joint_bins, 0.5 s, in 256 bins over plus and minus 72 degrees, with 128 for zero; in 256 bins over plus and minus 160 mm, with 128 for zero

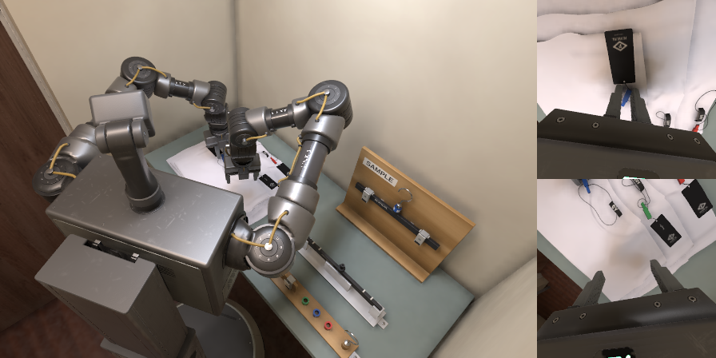R joints 111 9 -106 128 -67 -5 -1, 418 -49 118, 20 12 -97, 48 -88 -1, 80. L joints 100 8 -117 82 -66 13 24, 567 98 35, 0 0 -100, 63 -77 0, 16. Torso joints 719. Base. Camera -264 -347 1005, 61 18 -77, 32 -95 3

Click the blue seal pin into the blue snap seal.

133 134 132 134 126 152 148 186 143 135 129 138 124 138 117 129 129 128 128 128
